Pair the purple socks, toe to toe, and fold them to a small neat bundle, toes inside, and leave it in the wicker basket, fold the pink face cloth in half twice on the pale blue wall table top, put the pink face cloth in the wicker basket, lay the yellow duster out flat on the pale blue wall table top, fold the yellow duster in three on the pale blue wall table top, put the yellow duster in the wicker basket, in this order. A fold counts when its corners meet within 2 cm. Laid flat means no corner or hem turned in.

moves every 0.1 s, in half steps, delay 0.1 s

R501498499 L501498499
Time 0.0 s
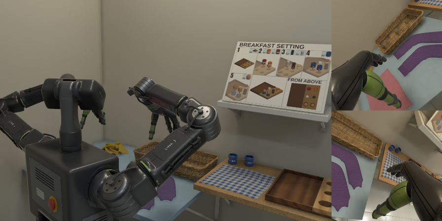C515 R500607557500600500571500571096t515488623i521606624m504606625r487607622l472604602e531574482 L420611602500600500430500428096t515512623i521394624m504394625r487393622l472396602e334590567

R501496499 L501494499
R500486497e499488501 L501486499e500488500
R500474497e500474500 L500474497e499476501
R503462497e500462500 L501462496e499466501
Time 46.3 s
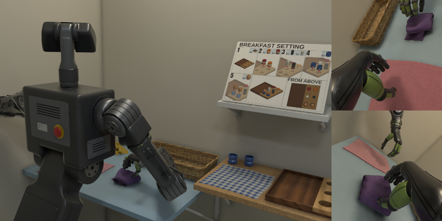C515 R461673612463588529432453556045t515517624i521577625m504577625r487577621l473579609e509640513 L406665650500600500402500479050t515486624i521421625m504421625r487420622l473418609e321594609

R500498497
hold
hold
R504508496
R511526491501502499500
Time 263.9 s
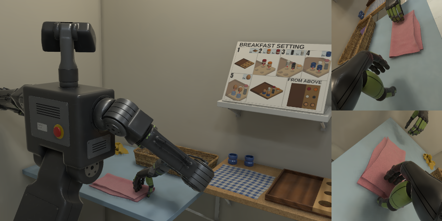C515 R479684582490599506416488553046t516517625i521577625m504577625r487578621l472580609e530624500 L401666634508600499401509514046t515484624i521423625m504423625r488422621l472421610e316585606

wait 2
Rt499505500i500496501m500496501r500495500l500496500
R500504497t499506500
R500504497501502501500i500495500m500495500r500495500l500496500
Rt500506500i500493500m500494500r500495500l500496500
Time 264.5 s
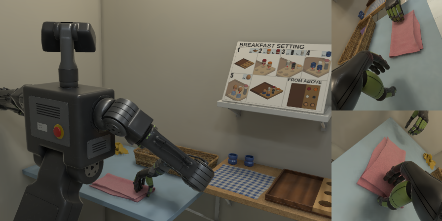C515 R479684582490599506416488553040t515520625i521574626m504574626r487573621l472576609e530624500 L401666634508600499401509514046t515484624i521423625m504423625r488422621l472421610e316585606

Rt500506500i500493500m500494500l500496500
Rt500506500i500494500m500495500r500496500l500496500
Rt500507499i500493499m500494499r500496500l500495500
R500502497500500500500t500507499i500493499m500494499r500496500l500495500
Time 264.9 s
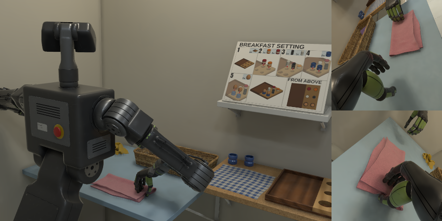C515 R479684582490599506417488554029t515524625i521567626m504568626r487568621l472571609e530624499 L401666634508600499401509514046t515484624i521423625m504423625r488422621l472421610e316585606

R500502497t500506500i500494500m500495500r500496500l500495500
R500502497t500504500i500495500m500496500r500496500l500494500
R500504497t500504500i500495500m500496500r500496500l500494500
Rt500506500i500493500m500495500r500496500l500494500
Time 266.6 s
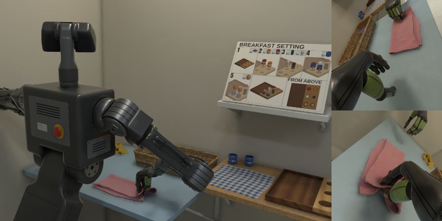C515 R479684582490599507417487554001t517539624i523555626m504555625r487549622l472550609e530624499 L401666634508600499401509514046t515484624i521423625m504423625r488422621l472421610e316585606

hold
R494484500497500497500
R486462506497500494500
R477446514497498494500
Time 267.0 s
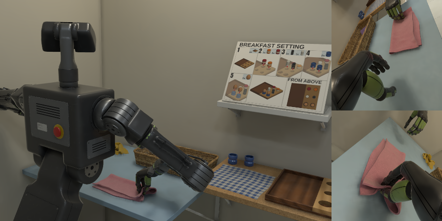C515 R478683582490599506417489554001t516539624i521555626m504555625r487548622l472550609e530624500 L401666634508600499401509514046t515484624i521423625m504423625r488422621l472421610e316585606

R467440516495498493500
R456438522494500489500m501490495
R442440531494498486500
R428448540491498483500
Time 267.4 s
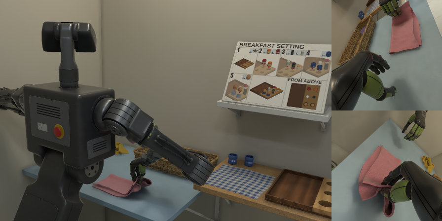C515 R472671587496600502416496554001t516539624i521555626m504554625r487548622l472550609e530622509 L401666634508600499401509514046t515484624i521423625m504423625r488422621l472421610e316585606

R420462546488498481500
R414482549488498481500
R412500549488500481500
R419518545489500482500
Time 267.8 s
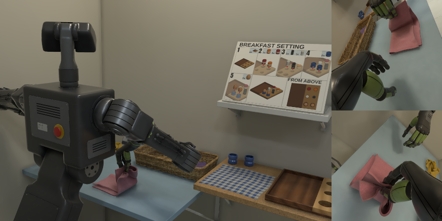C515 R455663597510599493415512552000t516539624i521554626m504554625r487548622l472550609e520621533 L401666634508600499401508514046t515484624i521423625m504423625r488422621l472421610e316585606

R431532537492498485500
R447538528495498487500
R461540522495500490500
R471540514498500493500
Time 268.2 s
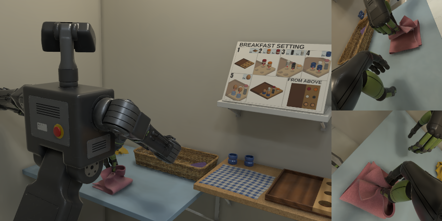C515 R440669606522597486418526550000t516539624i521554626m505554625r487548622l472550609e503620549 L400666634508600499401509514046t515484624i521423625m504423625r488422621l472421610e316585606

R478540510498498496500e470496518
R483534506500500497500e481486521
R489526506500500497500e482492514
R494516503e486500506
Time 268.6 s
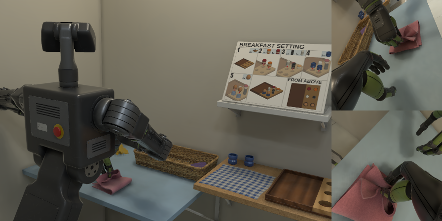C515 R435678609526595484419531549000t516539624i521554626m505554625r487548622l472550609e496620554 L401666634508600499401508514046t515484624i521423625m504423625r488422621l472421610e316585606

R499504499
hold
hold
hold
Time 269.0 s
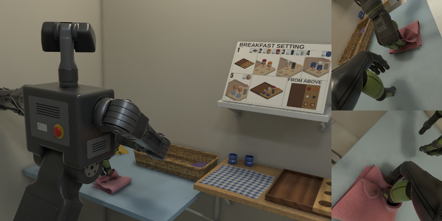C515 R434680610527595483419531549000t516539624i521554626m505554625r487548622l472550609e495620555 L401666634508600499401509514046t515484624i521423625m504423625r488422621l472421610e316585606

R512484490503500503500
R527468482505502507500
R539458476506502508500
R545454471506500511500
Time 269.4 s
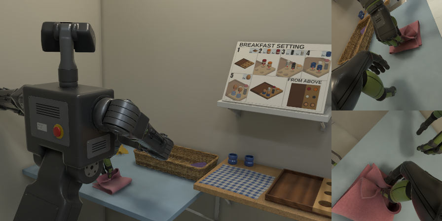C515 R437677608524596485418528550000t516539624i521554626m505554625r487548622l472550609e500619553 L400666634509600499401509514046t515484624i521423625m504423625r488422621l472421610e316585606

R549454467508500512500
R554460465508500515500
R559468462509500517500
R563474460509500517500
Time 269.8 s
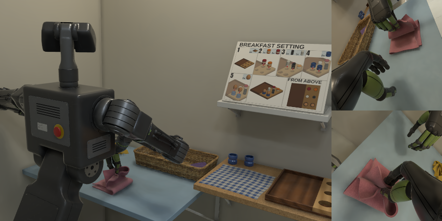C515 R447668602515598491416517552000t516539624i521554626m505554625r487548622l472550609e514619542 L401666634509600499401509514046t515484624i521423625m504423625r488422621l472421610e316585606

R565476459509500517500
R554478465508500515500
R510486492502500504500i498479490
R461496522494500492500m500490495
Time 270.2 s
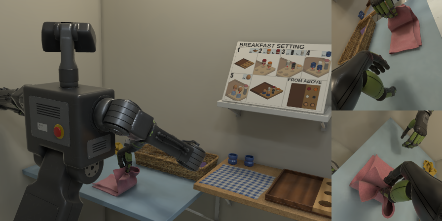C515 R460663594503600499415503553000t516540624i521555626m505554625r487548622l472550609e527618526 L401666634508600499401509514046t515484624i521423625m504423625r488422621l472421610e316585606

R439506537489500485500
R439514537489500482500
R446524529491500483500l500499500
R456532522492500485500
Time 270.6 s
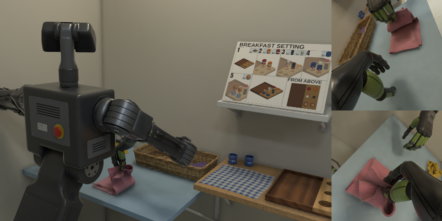C515 R448665601513599491416516552000t516539624i522555626m504553625r487548622l472550609e514618543 L400667634508600499401509514046t515484624i521423625m504423625r488422621l472421610e316585606

R464536519494500486500
R468536517495500487500
R472536515497500492500
R476534511497500494500
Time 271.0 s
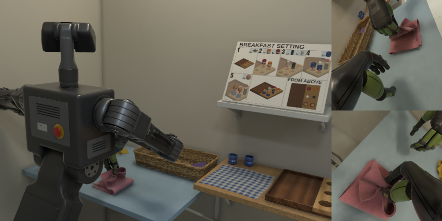C515 R442672605522597486418526551000t516539624i522554626m504553624r487548622l472549609e506619549 L401666634508600499401508514046t515484624i521423625m504423625r488422621l472421610e316585606

R482530508497500494500
R485524508498500496500
R492514503
hold
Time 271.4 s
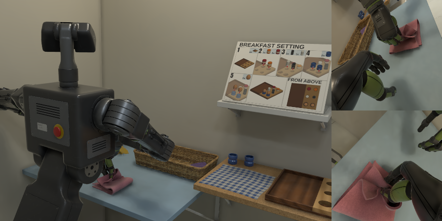C515 R437679608526595483419531550000t516539624i522554626m504553624r487548622l472549609e498620553 L401666634508600499401508514046t515484624i521423625m504423625r488422621l472421610e316585606

hold
hold
hold
hold
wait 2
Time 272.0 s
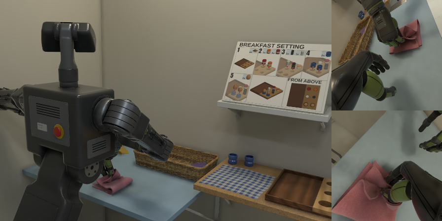C515 R437680608526595484419531550000t516539624i522554626m504553624r487548622l472549609e498621553 L401666634508600499401509514046t515484624i521423625m504423625r488422621l472421610e316585606

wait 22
R499498499e497492506 Lt500504500i500496500m500495500r500495500l501495500
R497498500t502523489i498488494m501498498r499506501l499506502 Lt500505500i500495500
R496496502t500499498i499507499m500512500r500514501l498516502 Lt500504500i500496500
R494496500t499479501i499517500m500518501r500525501l499523501
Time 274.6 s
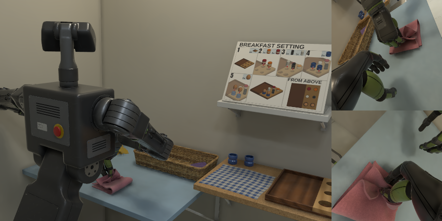C515 R436680609526595483419531550001t515540624i521557626m504555624r487554622l471556610e497619554 L401666634508600499401509514054t515488624i521419625m504419625r488418621l473416610e316585606

R496494502t500475501i500520500m500523501r500524500l501522499
R497492500t500475501i500518500r501515499
R494478500t500489499i500508499m500507500r501506499l502508499
R494462500t500498500i500502500e504476517
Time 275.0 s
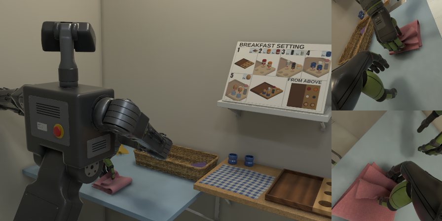C515 R436679609526595484419531550047t515515625i521577625m504577625r487576622l472577610e497619554 L401666634508600499401509514055t515488624i521418625m504418625r487418621l473416610e316585606

R504446498501504501500t500503500e518470513 L503498497500502500500
R521440492503510503500 L505498494500504500500
R550454478507520507500 L509500490500508500500
R579474467510528509500 L515502487500512497500
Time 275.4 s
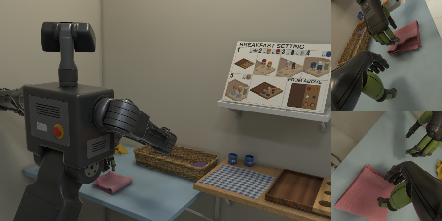C515 R440667608523596485423527558046t515516624i521577626m504577625r488577622l473579609e505614553 L401667633509600498402509517055t515488624i521418625m504418625r488418621l473416610e317586606

R593482460512532511500 L518502486500514497500
R595484462512534511500 L515502487499514499500
R592486462512534511500 L514502488500514497500
R592486462512532511500 L512502487501514499500
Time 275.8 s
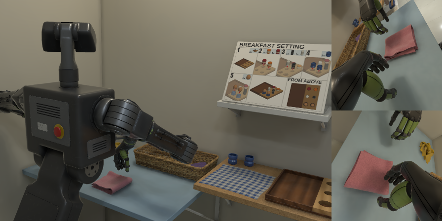C515 R457664601512599490436516575046t515517624i521577626m504577625r488577622l473579609e520616539 L405667631510599497404511526055t515488624i521418625m504418625r488417621l473416610e318589608

R592486462512532511500 L513502485500514500500
R592486462512534511500 L515502487499514499500
R590488460509534508500e544482405 L514502488500512497500
R589490462506534505500e536478411 L512502490500512497500
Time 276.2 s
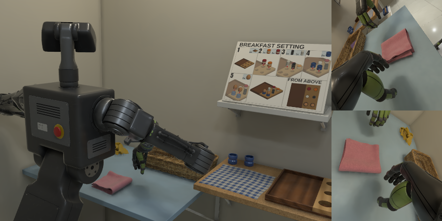C515 R477661592503600497457504590046t515517624i521577626m504577625r488577622l473579609e533616516 L407668628511599495407512536055t515488624i521418625m504418625r488417621l473416610e320592609

R585490464504536504500e526478418 L508504491500510497500
R581492465503538503500e519478426 L508502491500508497500
R579494467501538501500 L507502490499508499500
R579494467500536500500 L508502491499508499500
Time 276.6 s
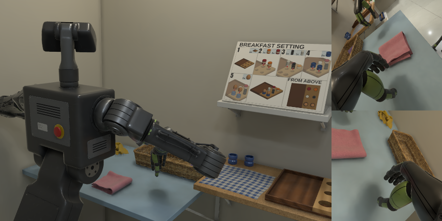C515 R495659584500600500483500599046t515517624i521577626m504577625r488577622l473579609e539611497 L409669626513599494411514543055t515488624i521418625m504418625r488417621l473416610e322595610

R579494467499536499500 L508502491500508497500
R578494465499538499500 L507502493500506497500
R578494465500538500500 L504504493499506499500
R572494468500534500500 L505504491497508497500
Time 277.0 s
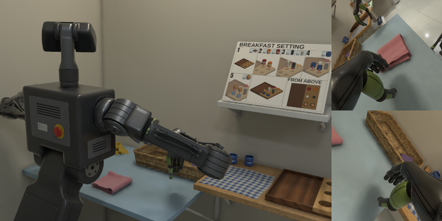C515 R513658577500600500512500599046t515517624i521577626m504577625r488577622l473579609e540606484 L411670625514599493413516547055t515488624i521418625m504418625r488417621l473416610e324597610

R558496475500528500500
R542498481500520500500 L504500496501504499500
R522496490
R506498497499502499500
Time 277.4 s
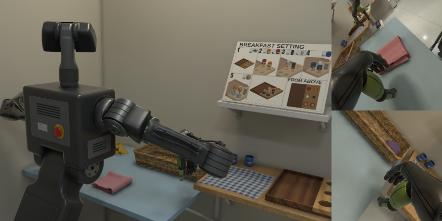C515 R524657572500600500530500595046t515517624i521577626m504577625r488577622l473579609e540601476 L412671624515598491416517551055t515488624i521418625m504418625r488417621l473416610e325598611

R499498499
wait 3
R499498499 L499498499
hold
hold
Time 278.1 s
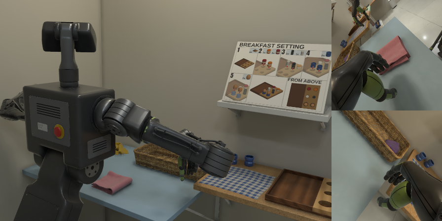C515 R524657572500600500530500595046t515517624i521577626m504577625r488577622l473579609e541601476 L412671624515599491416517551055t515488624i521418625m504418625r488417621l473416610e325599611

R499498499
hold
L499498499
L507500490t500494500i500505500m500504500r500505500l500503500
L522504476500500503500
L539506463502502504500i500505500m500504500r500505500l500503500
L552506452502502504500t500497500i500504500m500504500r500504500l500503500
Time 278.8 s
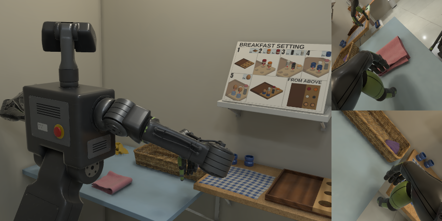C515 R524657572500600500530500595046t515517624i521577626m504577625r488577622l473579609e541601476 L415672621514599492415516551046t515483624i521423625m504422625r488422621l473419610e327601612

L557508446502502504500t500497500i500502500m500500501l500504500
L557510446503502506500t501489498i500506499m500502500
L546514455t500497500i500502500m500501500
L528522472501500501500t500492498i500505499m500504499
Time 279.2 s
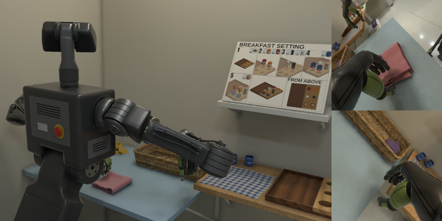C515 R524657572500600500530500595046t515517624i521577626m504577625r488577622l473579609e541601476 L426674611510599493416512552039t515479624i521426625m504423625r488425621l473422610e332606614

L513526485501500501500t499505501i500498500m500501500
L504528493
L500520497
L499508499
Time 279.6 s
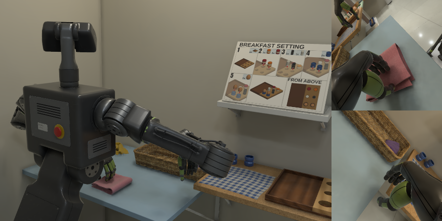C515 R524657572500600500530500595046t515517624i521577626m504577625r488577622l473579609e541601476 L430680607509599494416510553037t515478624i521427625m504426625r488425621l473423610e336610614

hold
hold
Lt500495500i500503500m500504500r500504500l500503500
hold
Li500504500m500504500r500504500l500503500
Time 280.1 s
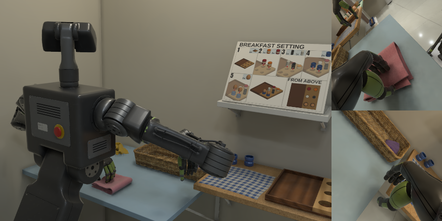C515 R524657572500600500530500595046t515517624i521577626m504577625r488577622l473579609e541601476 L430681607509599494416511553036t515478624i521428625m504427625r488427621l473424610e336611614

Lt500496500i500503500m500505500r500504500l500504500
Lt500496500i500503500r500504500
Lt500496500i500503500m500505500r500504500l500504500
Lt500496500i500503500m500505500r500504500l500505500
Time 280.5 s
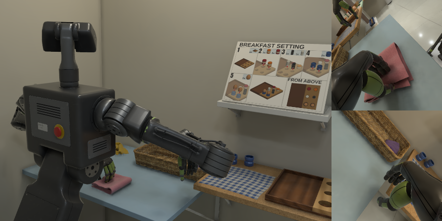C515 R524657572500600500530500595046t515517624i521577626m504577625r488577622l473579609e541601476 L430681607509599494416511553028t515474624i521431625m504432625r488431621l473428610e336611614

Lt500496500i500503500m500505500r500504500
Lt500496500i500504500m500505500r500504500l500505500
Lt500495500i500499501m500506500r500504500l500506500
Lt500495500m500506500r500504500l500506500
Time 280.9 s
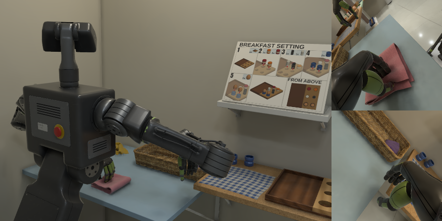C515 R524657572500600500530500595046t515517624i521577626m504577625r488577622l473579609e541601476 L430681607509599494416511553020t515470625i521434625m504436626r488436621l473434610e336611614

Lt500494500i500497500m500507499r500504500l500506500
Lt500494500m500508499r500504500l500506500
Lt500493500m500508499r500504500l500506500
Lt500492499m500503498r500504500l500506499
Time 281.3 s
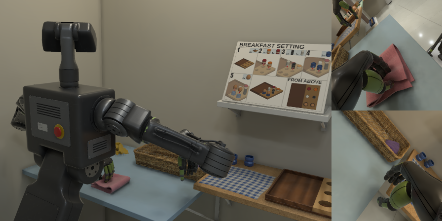C515 R524657572500600500530500595046t515517624i521577626m504577625r488577622l473579609e541601476 L430681607509599494416511553016t515467625i521433625m504440627r488441621l472441610e336611614

Lt499491499r500504500l500506499
Lt499491499r500504500l500506500
Lt499492499r500505500
Lt499495499r500498500l500499500
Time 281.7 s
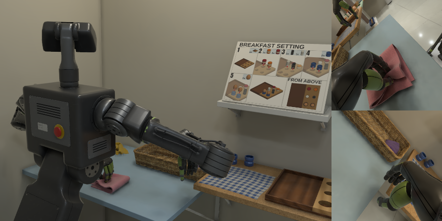C515 R524657572500600500530500595046t515517624i521577626m504577625r488577622l473579609e541601476 L430681607509599494416511553010t516460626i521432625m503440626r487446622l472449609e336611614

Lt501484493i500508498m501507497r500496500l501491500
Lt503472486i499515496m501511496
Lt504465480i499518494m501513494
hold
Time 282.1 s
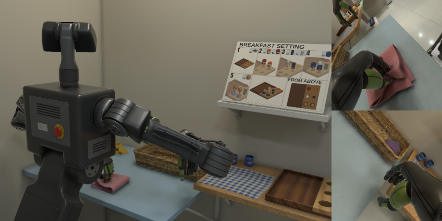C515 R524657572500600500530500595046t515517624i521577626m504577625r488577622l473579609e541601476 L430681607509599494416511553004t516456624i521435625m504439626r487443622l473442610e336611614

hold
L499490499t504468482
L499482499
L499486499
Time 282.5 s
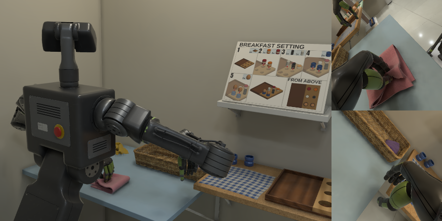C515 R524657572500600500530500595046t515517624i521577626m504577625r488577622l473579609e541601476 L430680607509599494416511553003t516455624i520435624m504439626r487443622l473441610e336611614

L499494499
hold
hold
L507486495503500506500
L514474491506500511500
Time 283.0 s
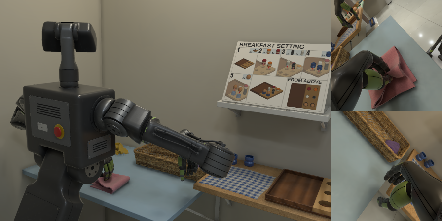C515 R524657572500600500530500595046t515517624i521577626m504577625r488577622l473579609e541601476 L430679607509599494416511553003t516455624i520435624m504439626r487443622l473441610e336610614

L516470488508500512500
L515474489506500511500
L508484494
hold
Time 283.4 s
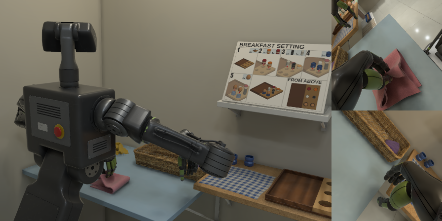C515 R524657572500600500530500595046t515517624i521577626m504577625r488577622l473579609e541601476 L433673606500600500415500553003t516455624i520435624m504439626r487443622l473441610e340609617

L499498499m501513495
hold
hold
L493500502501500501500
